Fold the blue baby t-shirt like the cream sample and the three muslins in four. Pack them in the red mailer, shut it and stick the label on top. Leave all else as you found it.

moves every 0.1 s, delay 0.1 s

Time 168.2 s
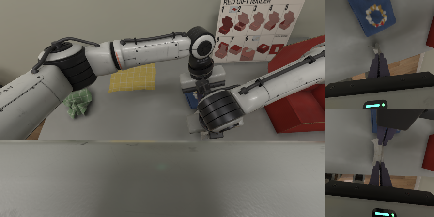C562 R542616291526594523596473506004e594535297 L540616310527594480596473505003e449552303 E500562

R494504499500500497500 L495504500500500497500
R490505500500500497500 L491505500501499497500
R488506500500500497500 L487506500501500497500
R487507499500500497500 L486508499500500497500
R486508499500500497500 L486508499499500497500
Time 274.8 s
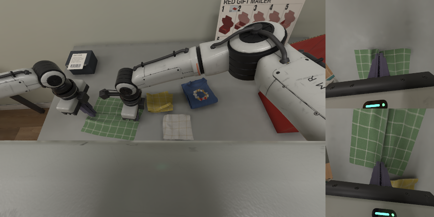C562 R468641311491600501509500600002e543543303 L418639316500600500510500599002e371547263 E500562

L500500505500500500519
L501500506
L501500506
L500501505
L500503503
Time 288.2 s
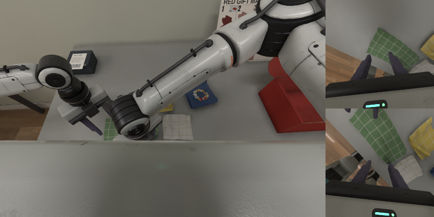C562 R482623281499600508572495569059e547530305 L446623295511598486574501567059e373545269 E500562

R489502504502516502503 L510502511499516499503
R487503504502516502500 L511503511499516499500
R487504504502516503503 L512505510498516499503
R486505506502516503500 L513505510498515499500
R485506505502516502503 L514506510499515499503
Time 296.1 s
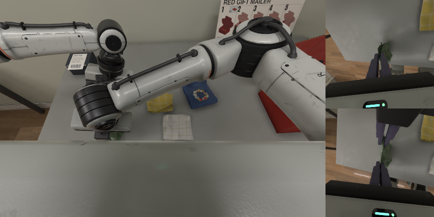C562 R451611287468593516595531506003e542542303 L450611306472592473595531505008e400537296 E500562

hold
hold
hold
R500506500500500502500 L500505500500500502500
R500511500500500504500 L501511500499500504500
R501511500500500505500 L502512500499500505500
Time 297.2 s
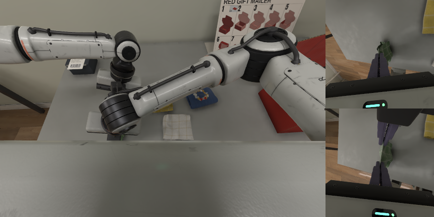C562 R453617287460590516591540505003e549546304 L452617306463589472592540505003e408538300 E500562

R514503501500500503500 L514502501500500503500e518498507
R515503501499500503500 L515503501500500503500
R514503501499500502500 L514503501500500503500
R514504500500500502500 L513504500500500502500
R512505500500500503500 L512505501500500502500
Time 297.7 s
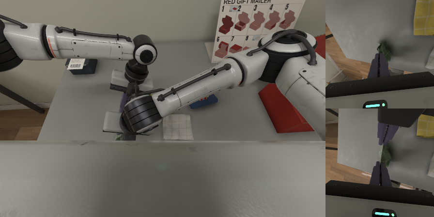C562 R460618288455588515589545505003e559547304 L459618307458586472589545505003e418538303 E500562

R511507501 L511507501500500502500
R511508501500500502500 L511508501500500502500
R510509500500500502500 L510509501500500502500
R510510500500500502500 L510510501500500502500
R510511501500500503500 L510511501500500502500
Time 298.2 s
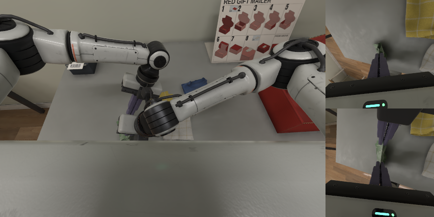C562 R467623288451586515587549505003e570552302 L466623307454584471587549505003e429542305 E500562

R510511500500500503500 L510511500500500503500
R510510500500500502500 L510511500
R509511501500500502500 L509511501501501502500
R509511501499500502500 L509511501501501502500
R510511501499500502500e515504495 L510510501500500502500
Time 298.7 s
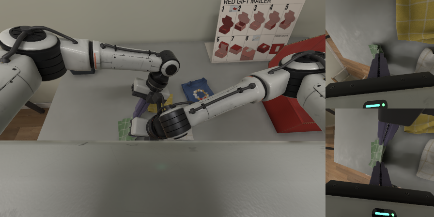C562 R471628288448584515585552505003e577556300 L471628307451582472585552504003e436546305 E500562

R510510500500500503500e514504494 L510510500500500502500
R509509500 L509509500500500502500
R510508501500500502500 L509508501
R510508501 L509508501500500501500
R509508500500500502500 L510508500500500502500
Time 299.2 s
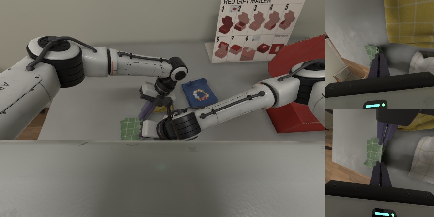C562 R477633289444582515583556505003e584558297 L476633308448580471583555504003e445550304 E500562

R509507500 L510507500
R509506500500500501500 L509507500501500501500
R506504500 L505504501
hold
hold
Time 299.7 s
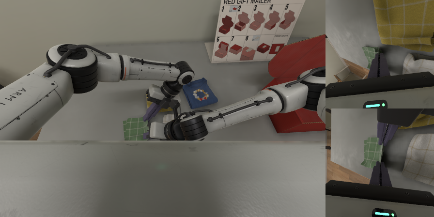C562 R481637289443581515582557505003e590560294 L480636308446579471582557505003e452553302 E500562

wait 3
L500500500
hold
hold
R500499500500500500515 L501499500500500499506
R501498501500500499500 L501499500500500498515
R501498501500500498500 L501499501500500498500
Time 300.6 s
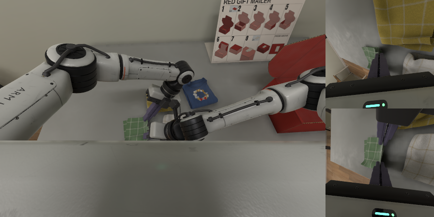C562 R481636289444581515582556505003e590560294 L480636308448580472583556505003e451553303 E500562

R502499500500500497521 L502499501500500498521
R503500500500500496500 L503499500500500496500
R503500500500500495506 L503499500500500495506
R502500501501500494500 L503500500500500494500
R503501501501500494500 L503501500500500494500e489495502
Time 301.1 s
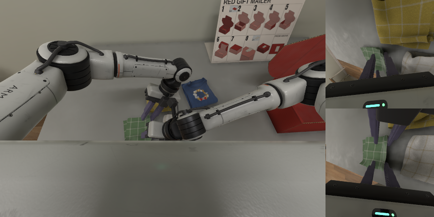C562 R482636289450585515587550505030e586557296 L481636308454584472587549504030e447552303 E500562

R503501500500500493500 L503502500500500494500
R504502500500500492500e484490509 L503502500500500493500
R503502500500500492500 L504502500501500492500
R504502501501500492503 L505501501501500491503
R507501501501500491500 L506501500500500491500
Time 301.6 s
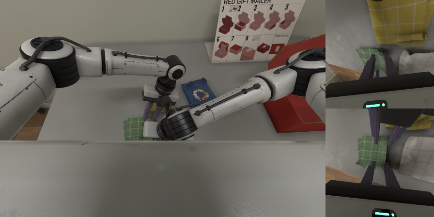C562 R484637289461591515592538505030e580554300 L483636308464589473592538505030e441551304 E500562

R509501500500500490500 L508501500500500491500
R509501500500500490500 L510501500500500490495
R510501501501500490496 L509501501501500490493
R509500501501500490500 L508501501501500490500
R506500501501500490494 L507500500500500490504
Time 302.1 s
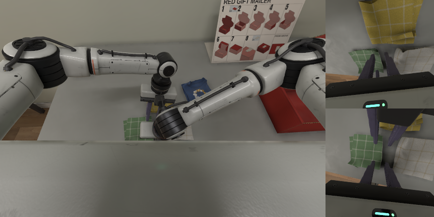C562 R489637289478596517598521506033e572550302 L488637308481595474598521505033e433551304 E500562

R503496500500500491500 L504496500500500491500
R502490500500500492500e483488504 L501491500500500492500
R501483500501500493500e484485504 L500484500500500493500
R500481499501500494500e485486503 L501480500500500494500
R500487499500500496500 L501487500500500496500
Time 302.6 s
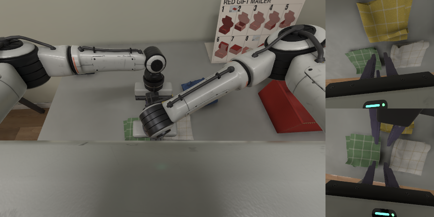C562 R490631289494598518600505506027e561544305 L489631308497597474600505505027e422549303 E500562

R500495500500500498504 L500495500500500498504
hold
R500501500500500500497 L500500500500500501497
hold
hold
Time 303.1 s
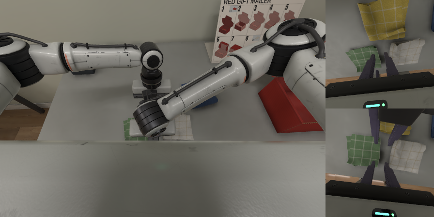C562 R490630289496598518600503506031e560543305 L489630308498597474600504505031e421549302 E500562

R500500500500500500507 L499500500500500500507
hold
L500500500
R501499500499499500500 L499499500
R505494501498493499500 L493493501501498500500
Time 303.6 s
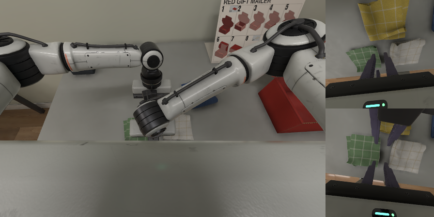C562 R490630289496598517600503506028e560543305 L489629308498597474600504505028e421549302 E500562

R510488503496487498503 L485486503502496500500
R514486503495485498500 L481484504503495500500e478486496
R515486504494484497500 L481484503503496500500
R515488505494484497500 L480485502502496500500
R515490505495484497503 L479486502502495500500
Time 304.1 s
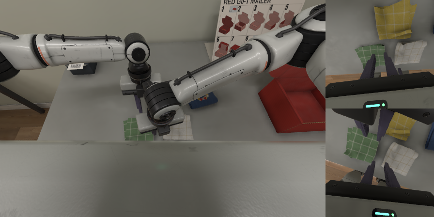C562 R497623291497600507594501533031e570536305 L479621310500598479599503513028e409543300 E500562

R516492506495484497500 L478488501503495500500
R517495506495484497500 L478490500503495500500
R518498508497483498500 L477491500503493501500
R519500508499481499503e516493497 L476492499503491501500
R519500508500481499500e516492495 L476493498503490501500
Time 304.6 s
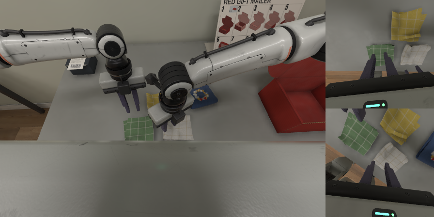C562 R506621294499600500581501559037e577533304 L468616310502599485597502524028e399540295 E500562

R519500510501481499500e517494495 L475494498503490501500e477492484
R520500512500481500500e519496494 L474494498503489501500
R521501513500481500500 L474494498503489501500
R522502514500482500500 L473495498503490501500
R522501515500482500504 L472495498503490501500
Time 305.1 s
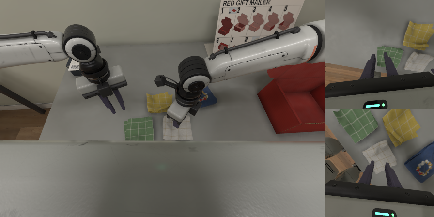C562 R517622300499600500555500584037e587531301 L454614309503600492590501543028e386537286 E500562

R522500516500481499500 L472494498504489501500
R523501517501481499505 L472495497504489501500
R524501518501481500500 L470496496503489501500
R524501519500481500507 L470496496503489501500
R524502521500481500500 L469496496503490501500
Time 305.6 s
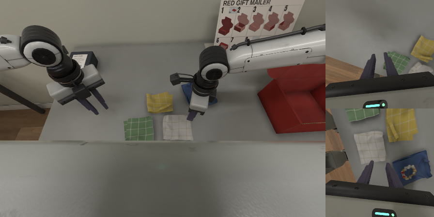C562 R531623311500600500519500598044e600530294 L437611307503600500578498562028e372535268 E500562

R525503521500481500500 L468497496503490501500
R526503522500481499500 L468498495503489501500
R527503523500481499500 L468498494503489501500
R528503524501481500500 L466499494504490501500
R526503523501482500505 L468500494503490501500
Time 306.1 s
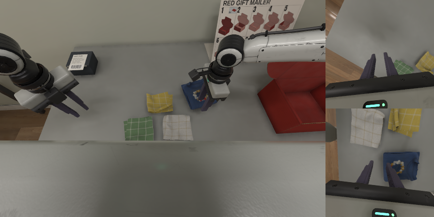C562 R545624323500600500483500599044e607530289 L419610305501600507565494576028e364534249 E500562

R516502514500489500500 L480500496502494501500
R505501505
hold
R500500501501500499505
R500500500501500500497 L500500499
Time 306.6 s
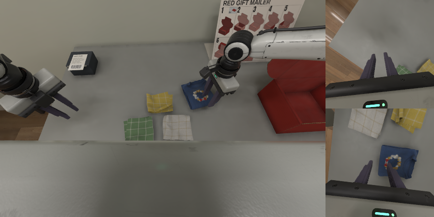C562 R549625327500600500474500596049e608531288 L414610304500600509561493579028e363533244 E500562

hold
R500500500500500500500
hold
hold
R500506502502500500500
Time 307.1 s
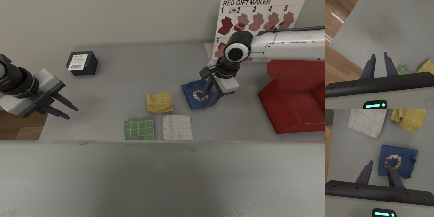C562 R549625327500600500473500596046e609531288 L414610304500600509561493579028e363533244 E500562

R500512504504500501504
R501515505504500501500
R501514504504500501506
R501513503505499501500
R500512502504499502500
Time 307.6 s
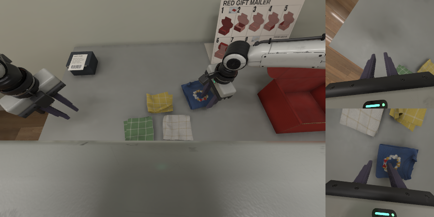C562 R549631329498600507473493596052e609533288 L414610304500600509561493579028e363533244 E500562

R500511501503500501500
R500510500
R499510500500500500500
R500509500
R500509500
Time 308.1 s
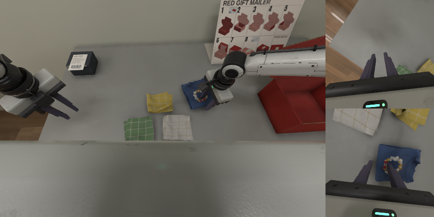C562 R549637329497599510473489596052e609537287 L414610304500600509561493579028e363533244 E500562

R500508500
R500507500
R500506500
R500504500
hold
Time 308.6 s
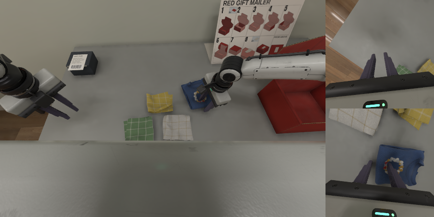C562 R549641329497599510473489596052e609539288 L414610304500600509561493579028e363533244 E500562

hold
R500501501500500500493
R500501502500500500485
R500501503
R500502503499500500488
R499502503
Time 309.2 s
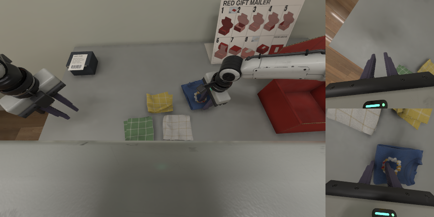C562 R549641330497599511473489596030e608539288 L414610304500600509561493579028e363533244 E500562

R499501502500500500490
R499501503500500500490
R500502502499500500493
R499502503
R499502503500500499493
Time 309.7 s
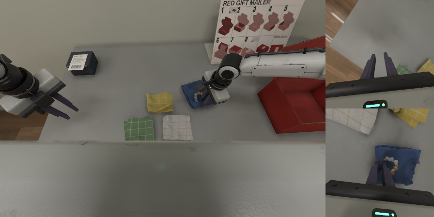C562 R549641332497599510473489596014e607539289 L414610304500600509561493579028e363533244 E500562

R499502503
R500503503
R499503503
R499502503
hold
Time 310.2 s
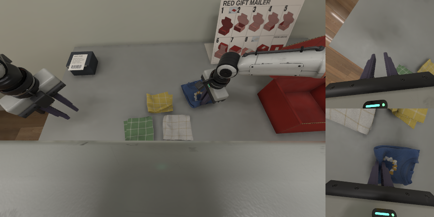C562 R548641334497599511473489596008e606539290 L414610304500600509561493579028e363533244 E500562

hold
R500503501
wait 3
R501497500499502500500e498495502
R501492500498504500500
R500488500499504500500
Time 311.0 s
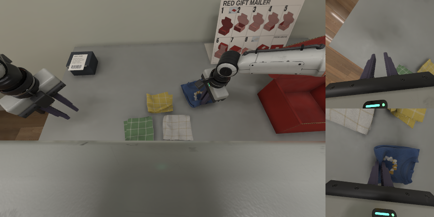C562 R548639334498600509476491597008e606538290 L414610304500600509561493579028e363533244 E500562

R500486500499504500500
R501485499498505500500
R501484499498506499500
R501482499499509499500
R501481498499513500500
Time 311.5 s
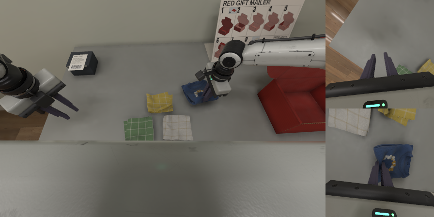C562 R549632333499600507485493599008e607535290 L414610304500600509561493579028e362533244 E500562

R503480499499516500500
R504479498499516500500
R504477498498516500500
R505475498498516499500e503485497
R506475497499516499500
